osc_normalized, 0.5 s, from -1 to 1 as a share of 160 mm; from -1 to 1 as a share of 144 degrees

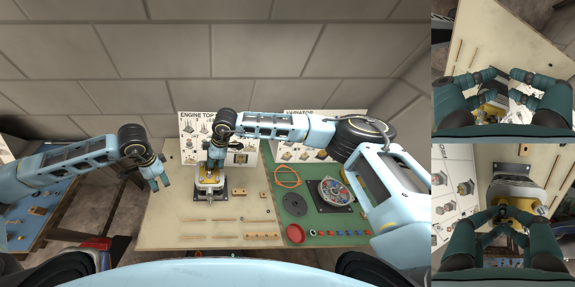R 431 10 1019, -1 17 -99, -100 -8 0, 8, tips 19 -12 130, 19 11 131, -19 6 128, -19 -6 128. L 357 207 1026, 0 0 -100, 86 51 0, 16, tips 19 16 109, 19 -16 109, -19 -16 109, -19 16 109. Base. Head 0 52. Camera 129 2 1527, 62 0 -79, 0 -100 0

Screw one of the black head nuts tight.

[0.088, -0.076, 0.000, -0.002, 0.002, -0.447, 1.00, 0.000, 0.000, 0.000, 0.000, 0.000, 0.000, 0.000, 0.000, 0.000, 0.000, 0.000, 0.000, 0.000, 0.000, 0.000, 0.000, 0.000, 0.000, 0.72, 0.000, 0.000, 0.000, 0.000, 0.000, 0.000, 0.000, 0.000, 0.000, 0.000, 0.000, 0.000, 0.000, 0.000, 0.000, 0.000, 0.000]
